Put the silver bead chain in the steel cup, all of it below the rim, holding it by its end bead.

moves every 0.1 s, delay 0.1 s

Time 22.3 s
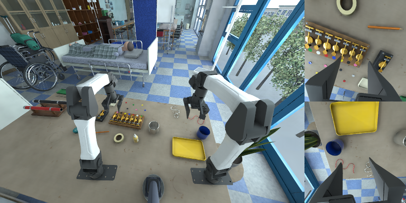C542 R562623347498600499400498503075 L431637373502600500400502502075

hold
R498499507501496500500
R495497518503490500460
R492495531506483500460
R490495543508477500475
R488497547508473500500
R489499548508471499500
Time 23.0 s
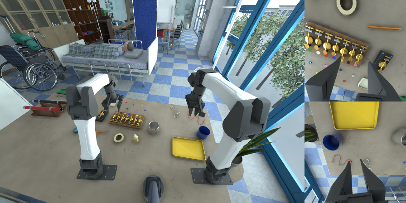C542 R560621355497600504400497491029 L431637373502600500400502502075

R488501549507470498500
R486504548507469498500
R484508546507469497500
R485511543506469496500
R484515542505469496500
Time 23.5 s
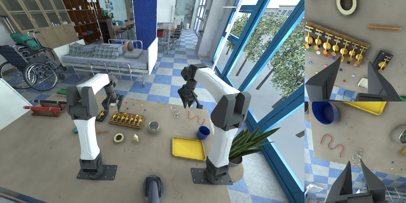C542 R556621369495599511407500464029 L431637373502600500400502502075

R484519543505469496500
R482526542504468495500
R480535541503468495500
R479545537501469494500
R480556533498470494500
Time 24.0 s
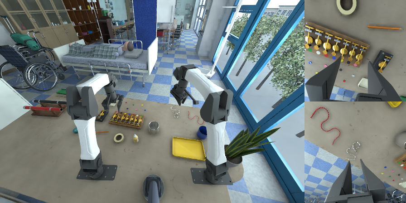C542 R549628383494599512426504433029 L431637373502600500400502502075

R483563528497474494500
R487566525497479494500
R491561523499485496500
R493554520
R496544516
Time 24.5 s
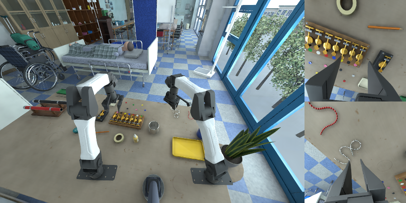C542 R543648390496600505444502417029 L431637373502600500400502502075

R497533511
hold
R499517505
hold
R501517502
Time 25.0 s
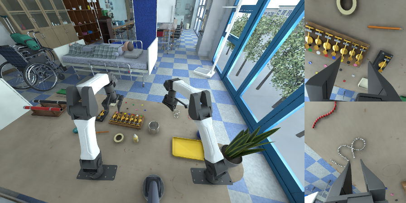C542 R542654393496600507446503416029 L431637373502600500400502502075

R501522503499498497488
R502527503
R502530503498498497500
R502530503
R502528502
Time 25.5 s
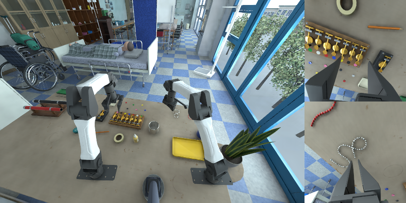C542 R542656393496600507446504416017 L431637373502600500400502502075

R502523502
hold
R502517501
hold
hold
R504520501
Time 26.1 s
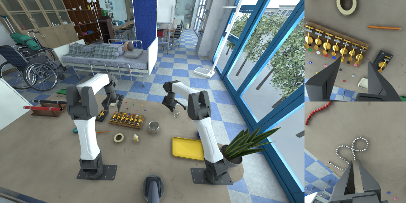C542 R542659394496600507446503416017 L431637373502600500400502502075

R505525502499499497500
R506530501498499497500
R506535498497499496500
R506533498
R506530498497499496497
hold
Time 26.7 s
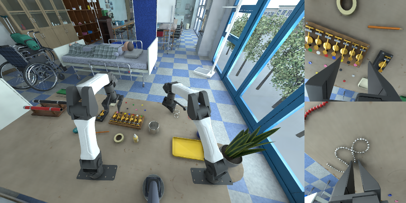C542 R542661394496600507446503416017 L431637373502600500400502502075

R506530499497499496497
hold
R506529500498499497497
hold
R508529502498499496497
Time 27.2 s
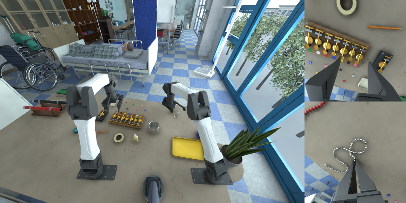C542 R542661393496600505446502416006 L431637373502600500400502502075

hold
hold
hold
hold
R508529503499499496508
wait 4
R508529503499499496508
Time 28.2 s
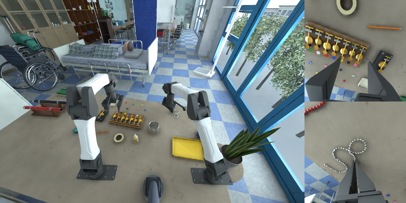C542 R542661393496600505446502416004 L431637373502600500400502502075

hold
hold
hold
hold
hold
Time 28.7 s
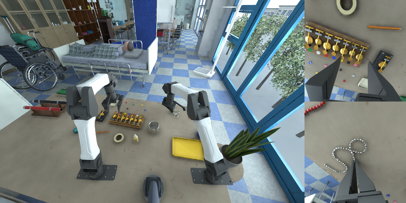C542 R542661393496600505446502416004 L431637373502600500400502502075

R508526503499500497500
R508512502501500500500
R506495501504501505500
R502477497508501509500
R496458492510502513500
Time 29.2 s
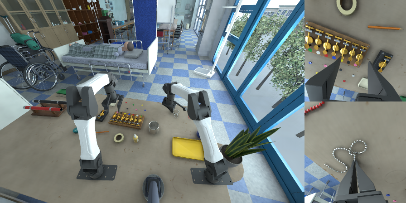C542 R542661393494600508446503416004 L431637373502600500400502502075

R488441485511502515500
R474426485516503518500
R462420483518503520500
R455423476517504521500
R448428469514503521500
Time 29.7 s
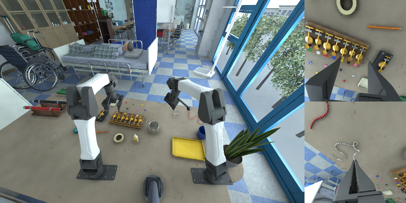C542 R539642386482596519444506418004 L431637373502600500400502502075

R446433464512503521500
R450433462511504520500
R454431462511504520500
R460428464512505520500
R466427469512505520500
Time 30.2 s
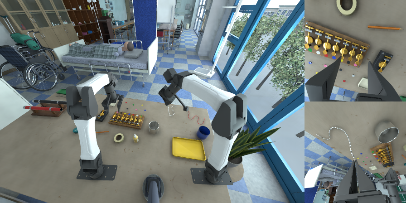C542 R522619374463587533442507419004 L431637373502600500400502502075

R475429475511505520500
R483429482511505520500
R487427490512505520500
R489424494513504520500
R491428495512503519500
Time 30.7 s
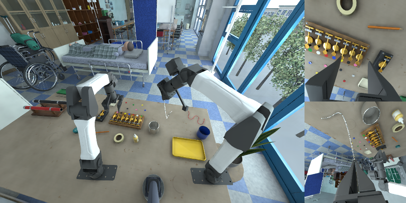C542 R515596367450573547436505423004 L431637373502600500400502502075

R493437495511501517500
R495449494508500514500
R497458495507500512500
R498462496506500510500
R499464496506500510500
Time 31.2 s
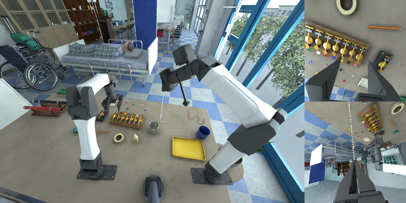C542 R514583367443563553434504425004 L431637373502600500400502502075

R499463495506500510500
R499463495506501510500
R498459492507501511500
R497451489508501512500
R494439484510501515500
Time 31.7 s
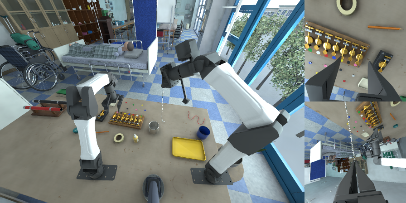C542 R513575367439556556434503425004 L431637373502600500400502502075

R491429479512502517500
R487429474512502517500
R485436472511502516500
R486451474509503512500
R488466478
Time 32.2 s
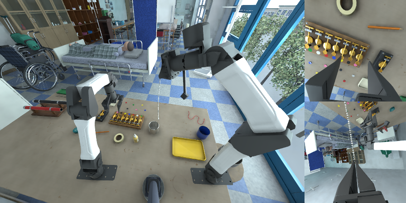C542 R507557360431540560434500425004 L431637373502600500400502502075

R489477481
R489481483
R492482486
R495482488
hold
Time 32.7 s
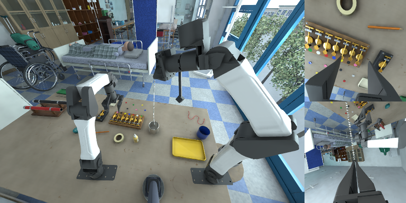C542 R501555353431539561434500425004 L431637373502600500400502502075

hold
hold
hold
hold
hold
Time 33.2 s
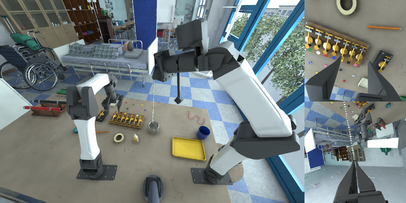C542 R501555353432539562433501426004 L431637373502600500400502502075

hold
hold
hold
hold
hold
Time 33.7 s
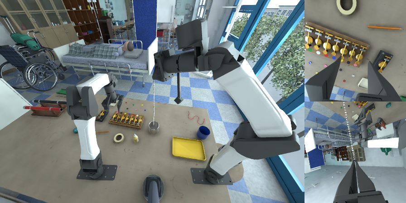C542 R501555353432539562433501426004 L431637373502600500400502502075

hold
hold
hold
hold
hold
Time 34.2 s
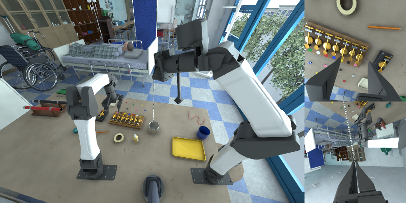C542 R501555353432539562433501426004 L431637373502600500400502502075

hold
hold
hold
hold
hold
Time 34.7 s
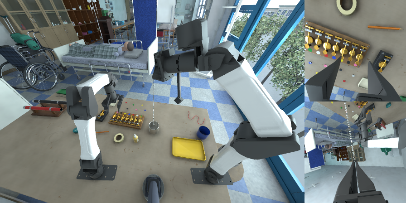C542 R501555353432539562433501426004 L431637373502600500400502502075

hold
hold
R503483497
hold
hold
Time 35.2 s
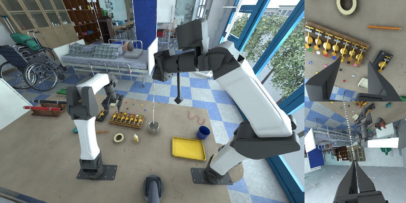C542 R501555353432539562433501426004 L431637373502600500400502502075

hold
hold
hold
hold
hold
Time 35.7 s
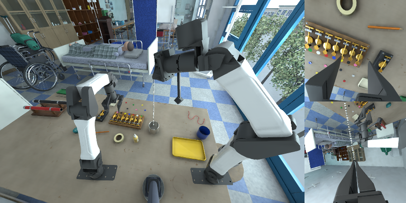C542 R501555353432539562433501426004 L431637373502600500400502502075

hold
hold
hold
hold
hold
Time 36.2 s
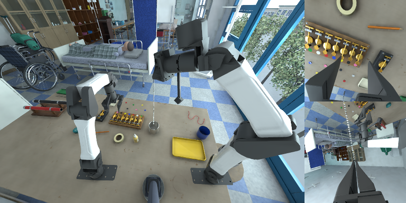C542 R501555353432539562433501426004 L431637373502600500400502502075

hold
hold
hold
hold
hold
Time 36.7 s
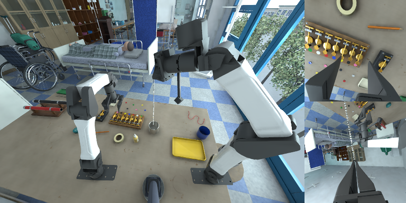C542 R501555353432539562433501426004 L431637373502600500400502502075

hold
hold
hold
hold
hold
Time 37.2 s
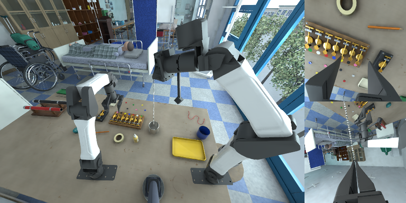C542 R501555353432539562433501426004 L431637373502600500400502502075

hold
hold
hold
R504497497501502502500
R504512498498502499500
R504533498495502496500
